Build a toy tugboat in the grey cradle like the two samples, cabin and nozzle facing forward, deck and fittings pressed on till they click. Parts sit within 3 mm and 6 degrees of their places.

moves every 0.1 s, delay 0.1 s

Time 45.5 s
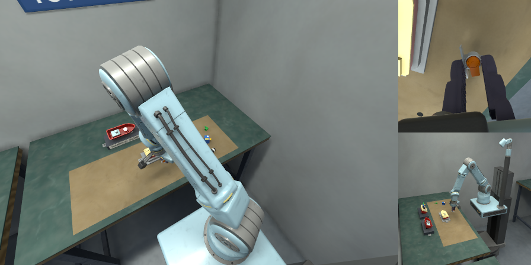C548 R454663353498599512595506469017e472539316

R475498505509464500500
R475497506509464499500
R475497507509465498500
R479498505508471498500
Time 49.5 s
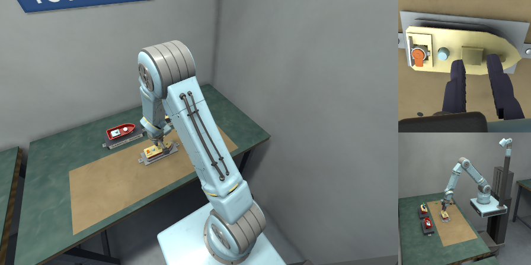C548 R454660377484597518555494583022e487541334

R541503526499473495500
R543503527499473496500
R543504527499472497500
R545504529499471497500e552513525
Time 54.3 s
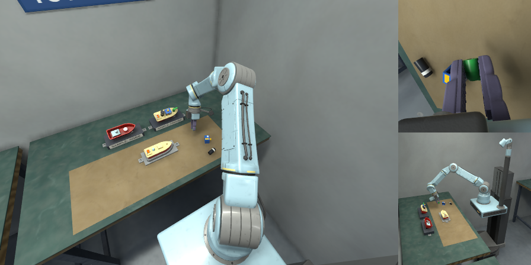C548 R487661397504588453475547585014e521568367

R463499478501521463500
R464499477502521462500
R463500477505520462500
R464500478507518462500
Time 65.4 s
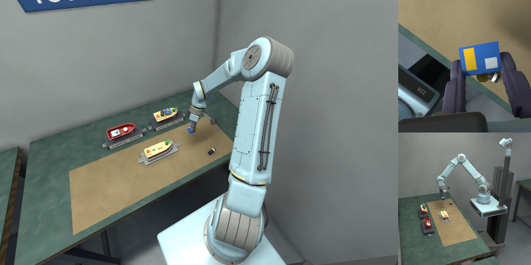C548 R485644381482593467533537587032e531546350

R458498490484512472500
R457503490485513470500
R455509489486513469500
R456516489487511468500
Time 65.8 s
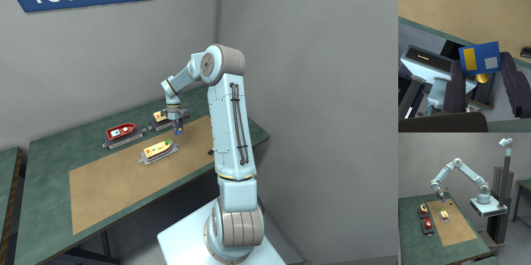C548 R467643377512584447565534568032e503557357

R459523490489509469500
R465528491492508473500
R470528492493507477500
R479523495495504484500
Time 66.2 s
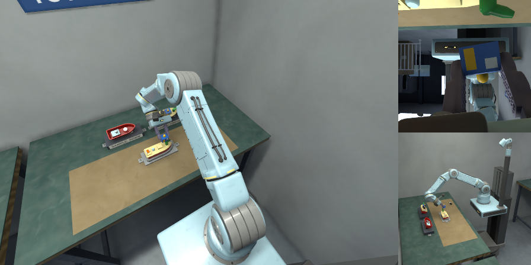C548 R450653373537564433583509554032e479579361

R488516497497502490500
R495508498
hold
hold
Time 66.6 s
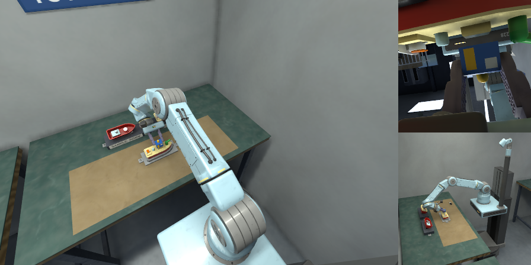C548 R445658372542557429586500552032e473586361

hold
R501501501502500502500
R501502501504500503500
R500503501503500503500
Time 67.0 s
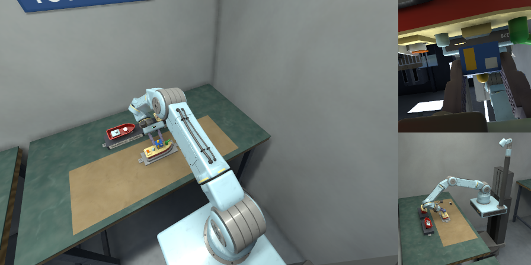C548 R446659372541559430586501552032e474585361

R500504501
R500505500
R500506500
R500507500
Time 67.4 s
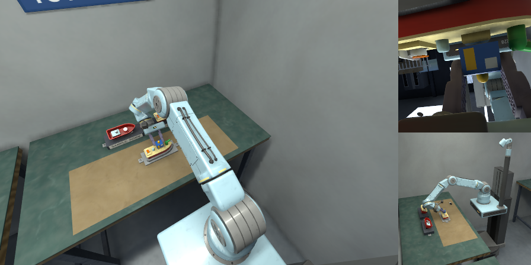C548 R445660372540561431586502552032e475585361

R500508500
R501510499
R501509499
hold
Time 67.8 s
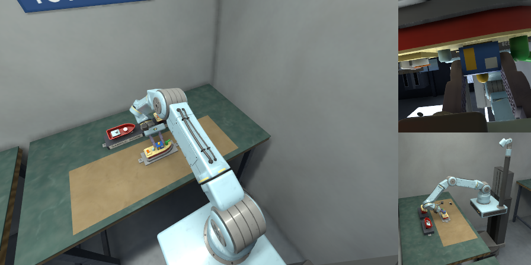C548 R445663372541560431586501552032e474587362

hold
R501505500
R500501501
R500498501
R500496501
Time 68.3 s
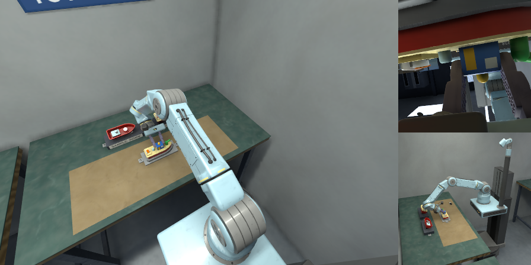C548 R445662372541560431586501552032e474587361

hold
hold
hold
R500501501
R500503501
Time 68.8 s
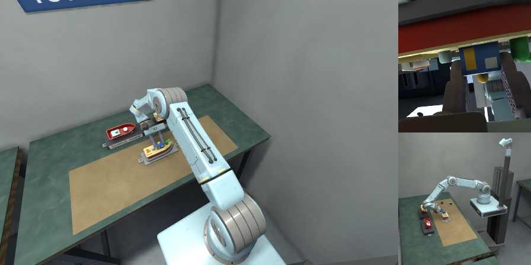C548 R446662372540560431586502552032e474586361

hold
hold
R500501501501499500510
R500501501501499500505
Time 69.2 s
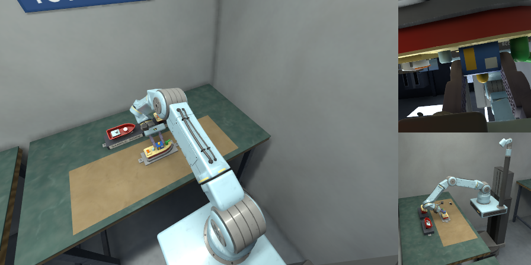C548 R446662372540560431586502552032e474587361

R500500501
hold
hold
R500499501500500500500
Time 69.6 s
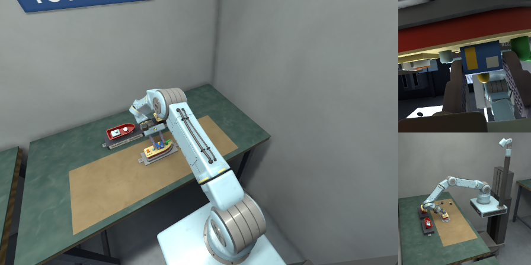C548 R445662372541561432585501552037e474586361

R499497501
R497489503
R497481506
R500476508500498503500
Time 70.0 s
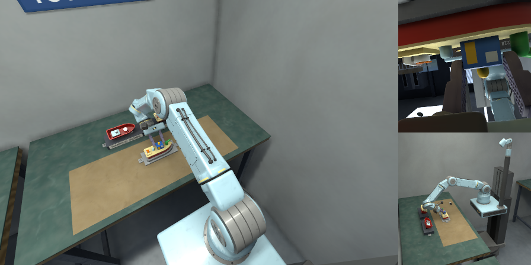C548 R445659373541561432585501552037e474585360

R507476508500496507500
R522485505499491515500e530472503
R537494502500485523500
R547499500501481528500
